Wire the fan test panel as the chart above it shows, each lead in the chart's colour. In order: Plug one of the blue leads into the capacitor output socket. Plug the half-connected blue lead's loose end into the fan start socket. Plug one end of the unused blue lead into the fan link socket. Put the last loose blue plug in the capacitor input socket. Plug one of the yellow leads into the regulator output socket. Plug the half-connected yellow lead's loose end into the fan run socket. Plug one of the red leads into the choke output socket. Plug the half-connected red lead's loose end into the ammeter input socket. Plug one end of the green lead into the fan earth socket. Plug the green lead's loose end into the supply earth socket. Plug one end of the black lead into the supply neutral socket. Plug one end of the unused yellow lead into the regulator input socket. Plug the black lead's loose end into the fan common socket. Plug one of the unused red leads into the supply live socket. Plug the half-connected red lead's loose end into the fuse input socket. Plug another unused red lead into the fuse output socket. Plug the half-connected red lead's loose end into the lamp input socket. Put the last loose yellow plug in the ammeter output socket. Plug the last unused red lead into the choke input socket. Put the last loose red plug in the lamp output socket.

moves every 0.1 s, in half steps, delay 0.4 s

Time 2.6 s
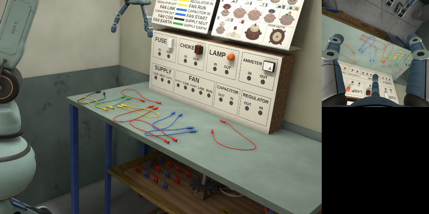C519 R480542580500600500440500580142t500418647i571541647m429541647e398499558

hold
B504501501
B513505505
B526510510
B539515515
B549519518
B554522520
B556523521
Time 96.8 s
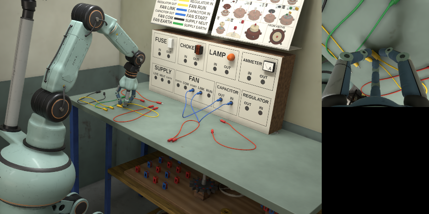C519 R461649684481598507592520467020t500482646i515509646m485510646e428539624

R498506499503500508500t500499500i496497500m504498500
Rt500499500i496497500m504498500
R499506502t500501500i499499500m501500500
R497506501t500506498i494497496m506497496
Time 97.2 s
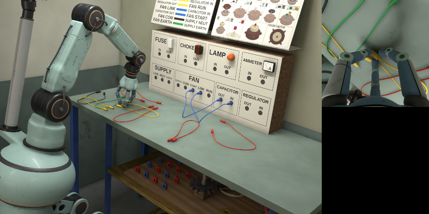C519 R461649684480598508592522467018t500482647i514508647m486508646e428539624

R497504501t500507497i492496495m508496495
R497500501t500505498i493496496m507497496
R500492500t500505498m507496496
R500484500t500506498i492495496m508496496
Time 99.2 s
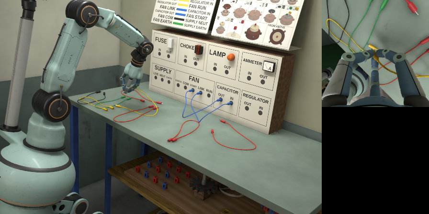C519 R466627680470592524574538444007t500488645i510504645m490504645e424535615

R563358441504598500500
R560360448500592500500
R558358456500586500500
R555354468501572498500t500506497i488495494m512495494
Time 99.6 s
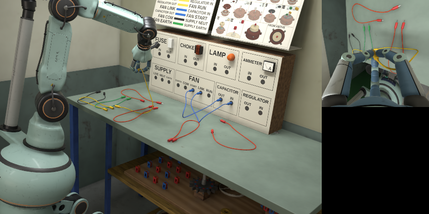C519 R480597667490584554516555418007t500488645i510504645m490505645e409529604

R549358481499550497500
R548366492498532499500
R547384502500516500500
R544412510500508500500
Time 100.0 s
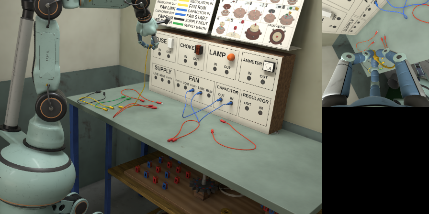C519 R494566656525583550463556426007t500488645i510504645m490505645e395528601

R541448512
R536482508501502498500
R533504500501502498500
R530526492500504500500
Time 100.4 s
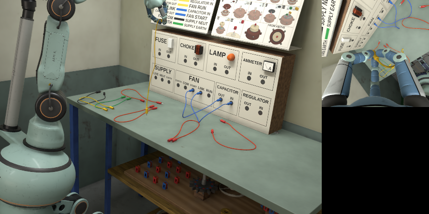C519 R504538654536583543449556435007t500488645i510504646m489505645e407529604

R530554483500504500500
R533580476499504497500
R536594470
R545602466500502496500
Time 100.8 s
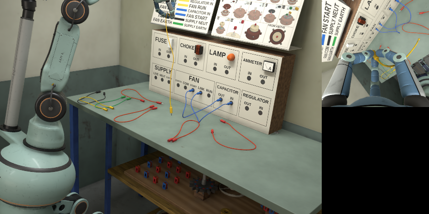C519 R511535655537583542447556436007t500488645i510504646m490505645e419531607

R557604463502502492500
R568604463507502486500
R574606464514500475500
R581608465521500470500
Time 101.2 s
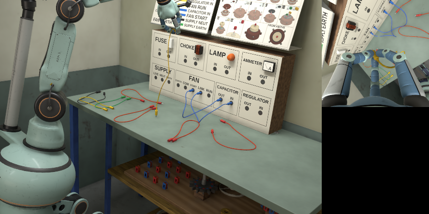C519 R519553650539582541447557437007t500488645i510504646m490505645e415530606

R586606467525500465500
R592608468526500464500
R596608470523502465500
R599608473516504470500
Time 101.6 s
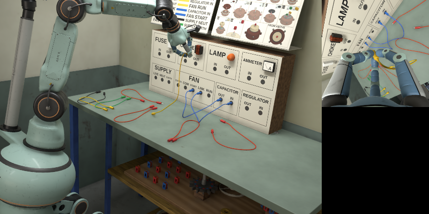C519 R534576642549573547455568442007t500488645i510504646m490505645e416531606

R601606479509504480500
R600602485505504489500
R602602490503504493500
R601592497502504496500
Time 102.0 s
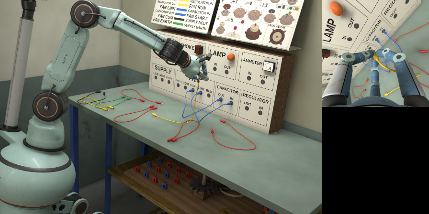C519 R554599636564550558473585456007t500488645i510504646m490505645e430534605

R600574503501504498500
R592550510
R581528520
R559508521
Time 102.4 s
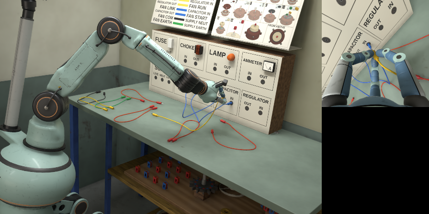C519 R576621632569544557478588459007t500488645i510504646m490505645e454547603

R534498518
R516496512
R508498506
Ri487496493m512495493
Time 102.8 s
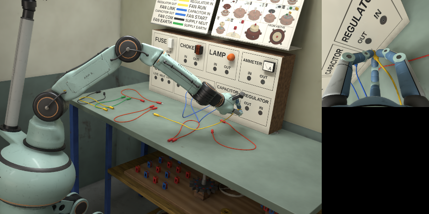C519 R594631634570544556477588459007t500488645i510504646m490505645e471563602

hold
hold
R505500509504498497500
R510502516505498494500
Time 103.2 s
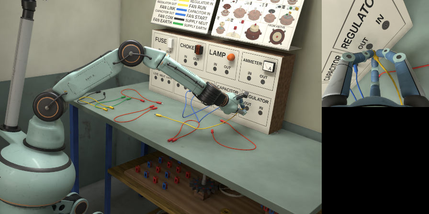C519 R597631636570544557478589459007t500488645i510504646m490505645e474567602

R511504514504500495500
R507502510
R504502506
R504504506
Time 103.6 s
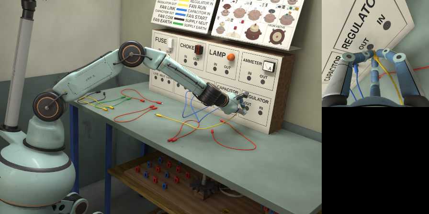C519 R598631637570542558479589461007t500488645i510504646m490505645e474568602

R506502507
R506500507
R506498505
R506500505
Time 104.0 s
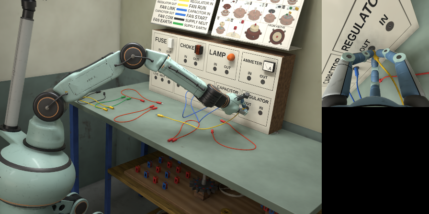C519 R599631639571540558480590462007t500488645i510504646m490505645e476570603

R505500504i488495493
R503500504
hold
hold
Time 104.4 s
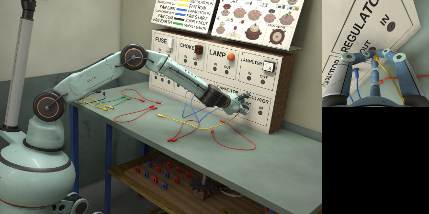C519 R600632640571540558480590462007t500488644i510505645m490505645e476571603

R507500508t500508496i485493491m515493491
R514500513t500515491i476488483m524488483
R518500517t500518489i472486479m528486479
R519502520i472486478
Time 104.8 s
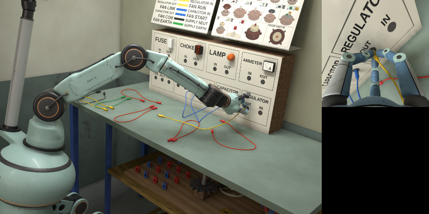C519 R601632640571540558480590462007t500488644i510505645m490505645e476571604

Rm528485478
Ri473484478m527484479
R506502505
R498502499
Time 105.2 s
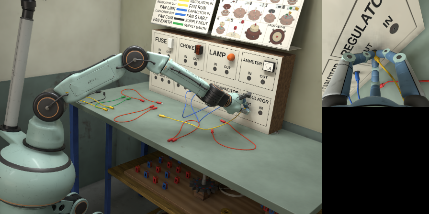C519 R602631642571540558480590461005t500491642i509505645m490506644e478573604

R497502496
R497502496
hold
hold
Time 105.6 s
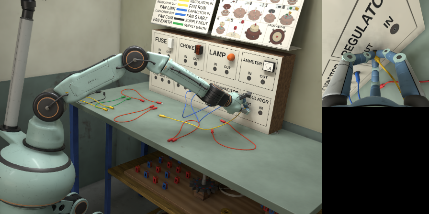C519 R602631642571540558480590462004t500492642i510505645m490505645e478573604

R500502500t500513492i478489485m521489485
R502502501t500505498i492496496m508496496
Rt500499500i501500500m499500500
hold
R499500497t500498500i502501500m498501500
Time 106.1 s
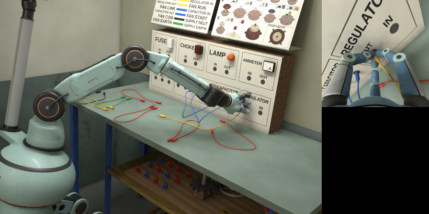C519 R602631642571540558481590462005t500491643i510504645m490505645e477573604

R493498492t500496500i503502500m497502500
R479492484498498499500
R464484474496492500500t500498500i503502500m498502500
R436474461487478500500t500497501i503503500m497502500
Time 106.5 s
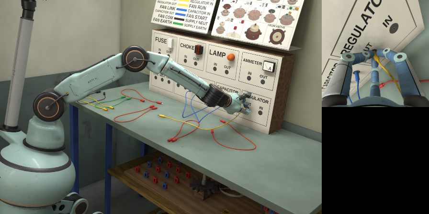C519 R602632642571540558480590462009t500489643i512505646m488505645e477573604

R411472458476464500500t500496503i503503501m497503501
R396476467469452501500t500496502
R396484482464446501500t500497502i502502501
R395492493462442502500
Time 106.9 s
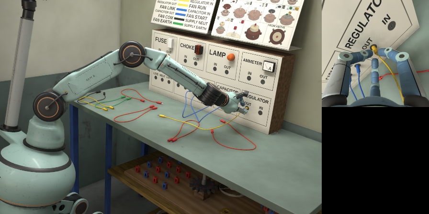C519 R596629637568541560482589458016t500485644i515507646m485508645e475568603

R397496503460438501500t500498500
R401498509457436502500t500499500
R403500514457436502500t500501500i499500500
R404504521457436502500t500506498i493496497m506497497
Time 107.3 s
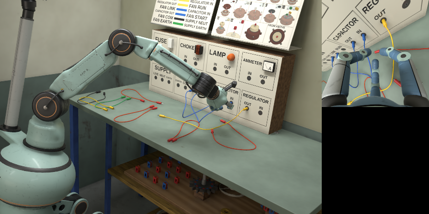C519 R574625632546556569502577436024t500480646i518510647m483510646e466557598

R404506526457436502500t500502500i498499500m502499500
R404510530460438501500t500506498i492495497m508495497
R402514534460438501500t500498501i502501501m498501501
R404518539460440501500t500504498i494496497m505497497
